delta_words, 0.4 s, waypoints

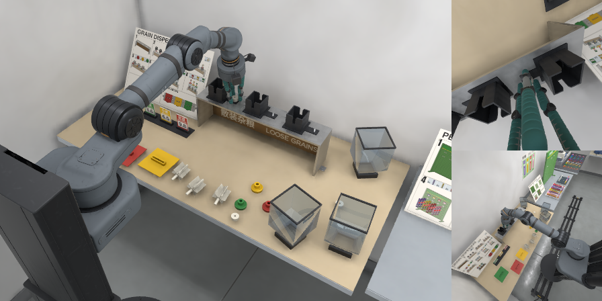R 29 979 1327, 8 97 23, -97 2 26, 28. Base. Camera 1164, 0 69 72, 100 1 0

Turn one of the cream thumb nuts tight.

R right 1 away 1 tipaway 2 cw 23 tipleft 5 close 3 B500500500
